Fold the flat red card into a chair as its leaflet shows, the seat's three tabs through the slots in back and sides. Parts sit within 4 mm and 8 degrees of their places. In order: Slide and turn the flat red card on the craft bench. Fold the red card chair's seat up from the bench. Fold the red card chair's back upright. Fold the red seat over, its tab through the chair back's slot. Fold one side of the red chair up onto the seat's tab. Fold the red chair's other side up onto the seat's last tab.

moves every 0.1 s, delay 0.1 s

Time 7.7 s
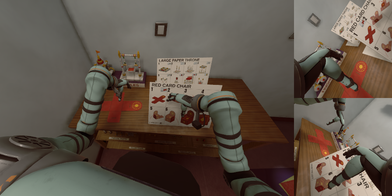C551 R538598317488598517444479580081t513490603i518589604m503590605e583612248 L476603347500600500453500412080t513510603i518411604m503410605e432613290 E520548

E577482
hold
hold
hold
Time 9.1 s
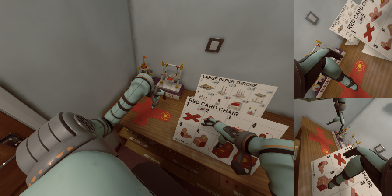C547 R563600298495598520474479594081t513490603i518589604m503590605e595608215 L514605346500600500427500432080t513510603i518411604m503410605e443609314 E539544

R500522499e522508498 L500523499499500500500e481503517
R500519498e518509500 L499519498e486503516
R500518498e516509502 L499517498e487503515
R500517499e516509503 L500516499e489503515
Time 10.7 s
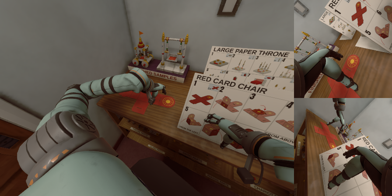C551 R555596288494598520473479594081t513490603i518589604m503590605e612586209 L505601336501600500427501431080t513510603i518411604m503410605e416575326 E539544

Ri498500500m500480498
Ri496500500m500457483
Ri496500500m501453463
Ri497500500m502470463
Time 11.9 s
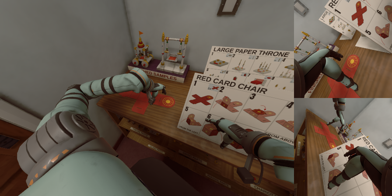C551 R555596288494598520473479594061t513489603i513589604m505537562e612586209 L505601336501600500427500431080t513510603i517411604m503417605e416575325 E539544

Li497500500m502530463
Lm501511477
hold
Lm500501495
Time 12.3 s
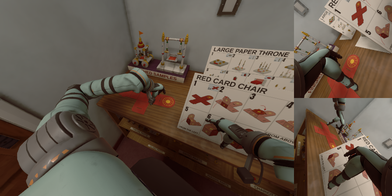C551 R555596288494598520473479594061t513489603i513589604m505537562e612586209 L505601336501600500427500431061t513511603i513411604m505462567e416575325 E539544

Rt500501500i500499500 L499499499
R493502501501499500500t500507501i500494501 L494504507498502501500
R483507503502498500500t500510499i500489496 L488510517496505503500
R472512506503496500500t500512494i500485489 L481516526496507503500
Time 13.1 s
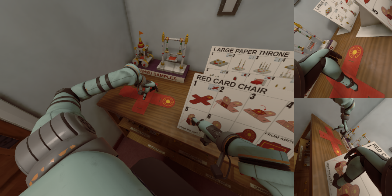C551 R540604292492597524467475591032t513508594i513568592m505537562e602596215 L494610352497600494420494441060t513511603i513411604m505463562e406574318 E539544

R460519509504494502500t500503499i501495500 L462509534505503498500e485504483
R462518508504495502500t500503499 L472515529506502498500e494511487
R463517507503495502500 L486526524e506520494
R470514506503495501500t501502500 L499529515502501500500
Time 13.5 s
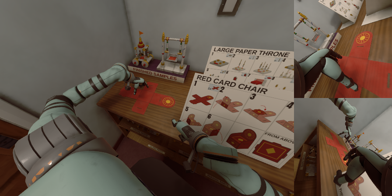C551 R522612296487595528460469586022t513515591i514562592m505537562e590605220 L479616367501600498417499444060t513511603i513411604m505463562e401577311 E539544

R479510505502497501500 L507524507
R489504502501498501500i500497499 L506514501
Ri499500500
R500499498t500501500i500501500
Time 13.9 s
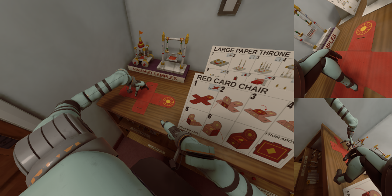C551 R511617299485594530456466583019t514517591i514560592m505537562e583608222 L479627371501600499416500445060t513511603i513411604m505463562e405584310 E539544

L501498498
hold
hold
hold
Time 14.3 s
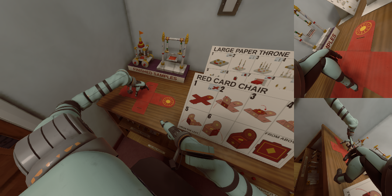C551 R511617299484594530456466583018t514518591i514561592m505537562e584608223 L480627371501600500416500445060t513511603i513411604m505463562e405584311 E539544

R501498499 L500497499
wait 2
R500499499
hold
L501501499
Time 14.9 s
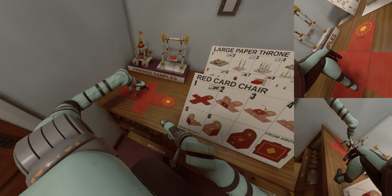C551 R512617299485594530456466583018t514518591i514561592m505537562e584607223 L480627372501600500416500445060t513511603i513411604m505463562e405584311 E539544

L501507499501499500500
L500511499
L500510499
L500507498
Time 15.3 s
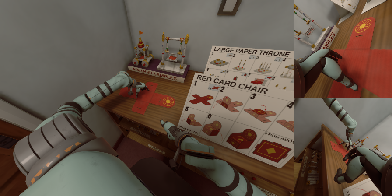C551 R512617299485594530456466583018t514518591i514561592m505537562e584607223 L480631372501600500417501444060t513511603i513411604m505463562e406586310 E539544

L500506498
L500504497
L499503492
L498503487500503500500
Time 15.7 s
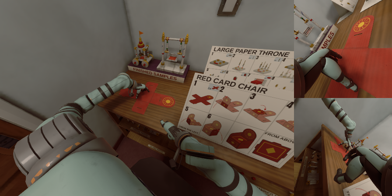C551 R512617299484594530456466583018t514518591i514561592m505537562e584608223 L480633371500600501417501444061t511511603i512411604m505463562e407587310 E539544

L497503484500507500500
L497503482500511500500t504500500
L498503481500514499500
L498503481500516499500t505500501
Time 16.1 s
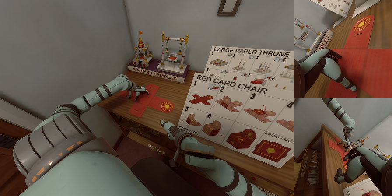C551 R511617299484594530456466583018t514518591i514561592m505537562e584608223 L479633365500600501411500455061t510511603i512410603m505463562e404586308 E539544

L499503480500517499500t506499501i501502501
L501503478500518499500t506499501e498502495
L504503475499518500500t507499501i502502501e500503496
L507503474499517500500
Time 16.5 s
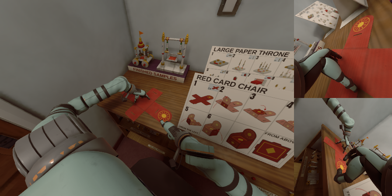C551 R512618299485594530456466583018t514518591i514561592m505537562e584608223 L480633357500600501402501479062t511512603i512411604m505463562e402585306 E539544

L510503473500517499500t506498501
R499500502 L514503473500517499500t505497501
R495504509499500500500 L517503474499517500500i503500500
R491508517497501499500 L518503477499515500500
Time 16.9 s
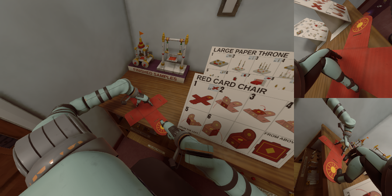C551 R511618301485594530456466583018t514518591i514561592m505537562e584608223 L485633347501600501400501504062t514513602i512412604m505463562e403585307 E539544

R488510523496501498500 L516503483499511500500t502495502
R487511524496500498500 L512502488499507502500t502494502i503498500
R490509519497500499500 L507501492500504505500t501493502i503497499
R493505512498500499500 L503500496501501507500t499493502i503497499
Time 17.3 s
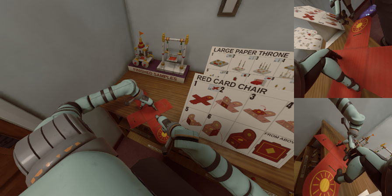C551 R506624310487596524456473585018t514518591i514561592m505537562e578606232 L491633341500600500402500518061t517512603i513413604m505463562e406586310 E539544

R497501505 L501500497501500505500
Lt497501500i503497499
Lt497503499
Li503496499
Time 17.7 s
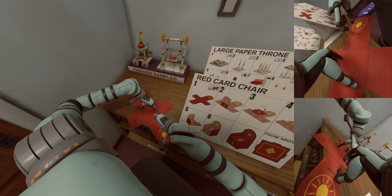C551 R505625312488597523455474586018t514518591i514561592m505537562e575605235 L491633341496600502402495518057t515508604i513413605m505463562e407584312 E539544

Li503495498
Lt499501500
Li501497499
hold
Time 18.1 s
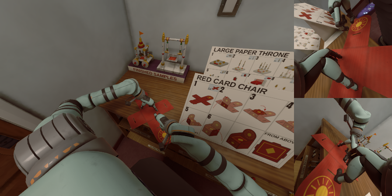C551 R505625312488597523455474586018t514518591i514561592m505537562e575605235 L491633341496600501402495518060t513510603i514411604m505463562e407585312 E539544

R500499500 L500500498t500493501i500503501
R497500505 L500494499t500490498i499510500
R494501510 L499488501t500488493i499513497
R493503514 L496484507500501500500t500487487i499512492
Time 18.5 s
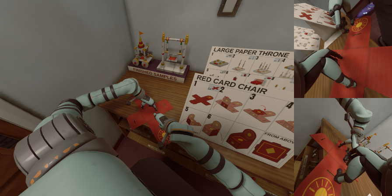C551 R504625314488597523455474586018t514518591i514561592m505537562e574605235 L491631341495600501402495518049t513502603i513417605m505463562e407584313 E539544

R491503516 L493484513500502498500t500489488i500512487
R491504517 L491486521499502497500t501488493i500511491e501496504
R491503518501499500500 L489489526499503496500t501490497i501510495
R491503518 L489492528499504495500t500499501i500500501
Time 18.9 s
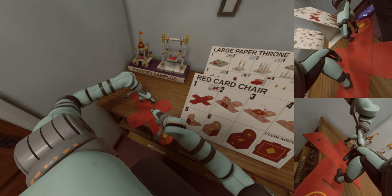C551 R500627322488597523455474585018t514518591i514561592m505537562e569603240 L488626348498600500402498521026t513487591i513433592m505463562e406580314 E539544

R491503517e493486518 L488493529499504495500t500494498i501506497m501500498
R490504517500500500500e496481522 L487495529499503495500t500503499i500504499m501500500
R491503517500499500500e494480522 L487495530499503495500t501497499
R491503517e492480520 L486497530499503495500t501496499i501505499m499500500
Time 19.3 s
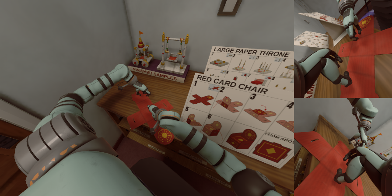C551 R495629330488597523454474585018t514518591i514561592m505537562e566597248 L482623361507600498404507527021t513484591i514439591m506463562e408579317 E539544

R491502516e491479519 L485499529499503496500t501487497i502511496m500500497
R493502513e491483515 L485503530500503497500t500499500i500500501m500500501
R495502510e491488511 L486506530500503497500i499496502m500500501
R497504506e493492507 L489509526499502497500
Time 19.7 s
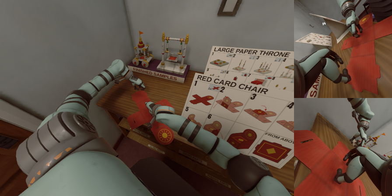C551 R492631336488597523454474585018t514518591i514561592m505537562e562589256 L476624375513599496406514531011t514478590i515444590m505464561e415580321 E539544

R498507502e494494505 L491510522500501498500
R499508501e495495504 L494508516501501500500
R499507501e495496503 L496505510500501500500
L498502504
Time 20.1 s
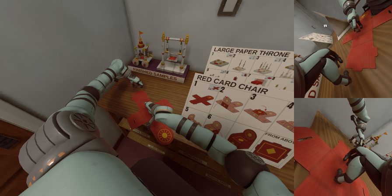C551 R491634338487597523454474585018t514518590i514561592m505537562e560586258 L472629384517598494407518533017t514482590i514439592m505463562e424580327 E539544

hold
R500505500
hold
L500500498
L498507494
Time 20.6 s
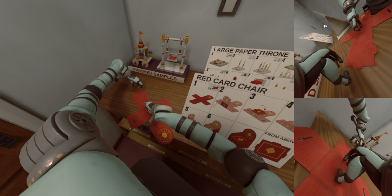C551 R490634339488597522454475585018t513518590i514561592m505537562e559585260 L472629385517598494407518534017t514482590i514439592m505463562e427580329 E539544

L498513492500499501500
Rt501499502 L499513493
L501509494
L502504494
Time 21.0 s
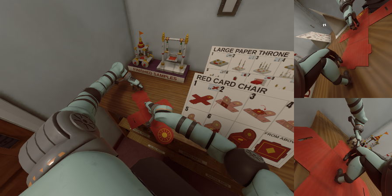C551 R490634339488597522454475585018t513518590i514561592m505537562e559585260 L471634383516599494407517533017t514482590i514439592m505463562e426582327 E539544

L503500494
L503499494
L503499495
hold
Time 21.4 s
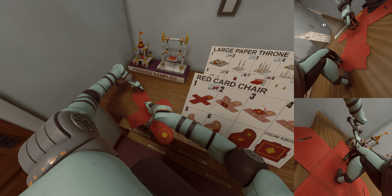C551 R491634339488597522454475585018t513518590i514561592m505537562e559585260 L472635381516599494407517533018t512483591i514439592m505463562e424584326 E539544

Rt502499502 L502499497t503499500
L502496497t504498499
L502491497t505498499
L502484496
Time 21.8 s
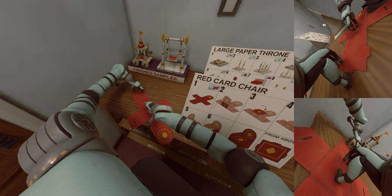C551 R491634339488597522453475585018t513518590i514561592m505537562e560585259 L472635380516599494407517533020t511484591i514439592m505463562e423584325 E539544

L503479494t506497498
Rt502500503 L505476491t507496498
L506475489
L508475485t508495498
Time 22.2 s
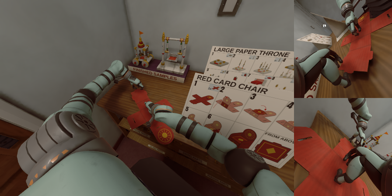C551 R491634339488597522453475585019t514518590i514561592m505537562e560585259 L473626378516599495407516533020t511484591i514439592m505463562e419581324 E539544

L509478483
L510483482t507495499
L508490485
L501502496
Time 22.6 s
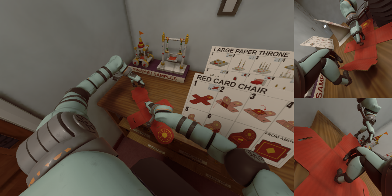C551 R491634339488597522454475585018t514518590i514561592m505537562e560585260 L477616373515599495407516533017t514482588i514439592m505463562e414577323 E539544

L496512508500500499500
L493520513t504499502
L492522514t503500503
Rt502499503 L492515516t503501504
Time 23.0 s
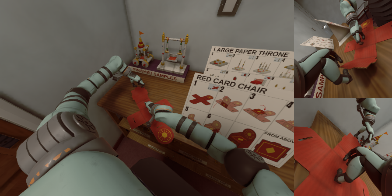C551 R491634339488597522454475585018t514518590i514561592m505537562e560585260 L475619376516599495407517533015t516479587i514439592m505463562e416578324 E539544

L492506516t502502504
L495499510t499502503
L498498503t497502501
Lt496501500
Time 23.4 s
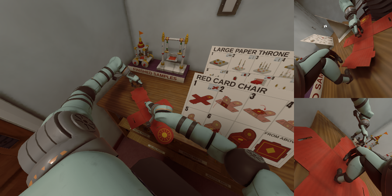C551 R490634339488597522454475585018t514518591i514561592m505537562e559585260 L472623382516599494407517533016t518481591i514439592m505463562e420578327 E539544

hold
Rt502498502
hold
L499500500
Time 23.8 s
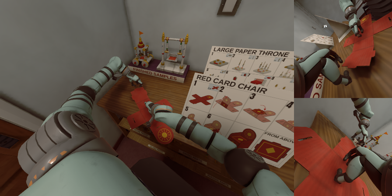C551 R491634339488597522454475585018t514518591i514561592m505537562e559585260 L472623382516599495407517533017t514481591i514439592m505463562e420578327 E539544

hold
L500499500
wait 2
L501500500499500500500
L508503504496499501500
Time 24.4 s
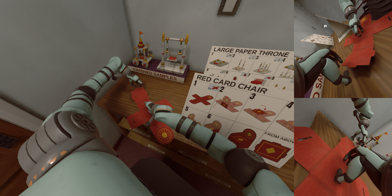C551 R491634339488597522453475585018t514518590i514561592m505537562e559585260 L472623382516599495407517533017t514481591i514439592m505463562e420578327 E539544

L515507506493497502500
L521511504492497503500
L523513500492497503500
L519510491495498502500
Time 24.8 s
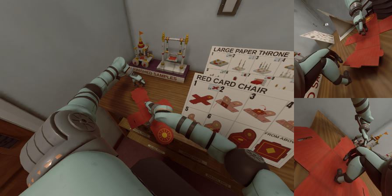C551 R491634339488597522453475585018t514518590i514561592m505537562e559585260 L477626384514598486406518529017t514481591i514439592m505463562e429579331 E539544

L514503482
Rt501498503 L509488481
L507474484499499499500
L508467483497497499500
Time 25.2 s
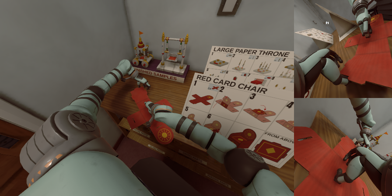C551 R490634339488597522453475585018t514518590i514561592m505537562e559585259 L484627378512598482405517526017t514481591i514439592m505463562e428581329 E539544

L511465480496495499500
L514467475494493500500
L516470471491492501500t500501499
L518476468490492500500
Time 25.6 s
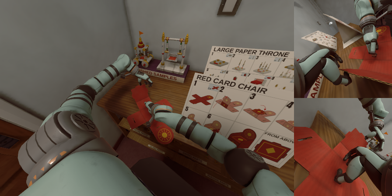C551 R490634339488597522453475585018t514518590i514561592m505537562e559585260 L489613369514597478403518518017t514482591i514439592m505463562e419577327 E539544

L518480467491492500500
L514478474496493501500t501500500
L509473484501495501500
L503471494505497501500
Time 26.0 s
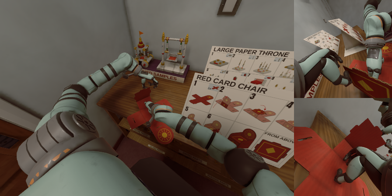C551 R490634339488597522454475585018t514518590i514561592m505537562e559585260 L497603356516594470402518505018t513483590i514439592m505463562e413573325 E539544

L499473501508498501500
Rt502498502 L499483503
L499494501
L500499500500500500500
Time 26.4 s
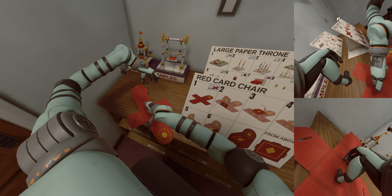C551 R490634339488597522454475585018t514518590i514561592m505537562e559585260 L497593355515596478401516502018t514482590i514439592m505463562e410566325 E539544

hold
hold
R501494499e505495502 L498503491502498499500
R503484495502500501500e514489504 L497509481504496499500
